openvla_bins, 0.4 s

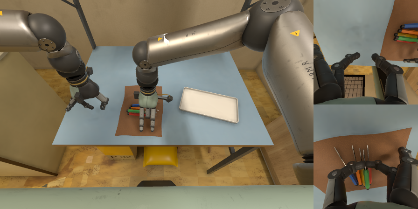R -34 39 654, -1 63 78, -9 78 -62, 0, tips 0 -10 129, 23 82 143, 0 5 131, -23 89 140. L -245 9 574, 1 57 82, 100 2 -3, 28, tips 0 24 145, 23 -103 129, 0 -22 147, -23 -103 129. Base. Camera 577, 0 -57 -82

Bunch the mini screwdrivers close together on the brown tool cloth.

128 128 128 128 128 128 8 128 124 129 128 134 124 128 133 129 128 132 125 128 128 128 128 128 128 58 128 128 128 128 128 128 128 128 128 128 128 128 128 128 128
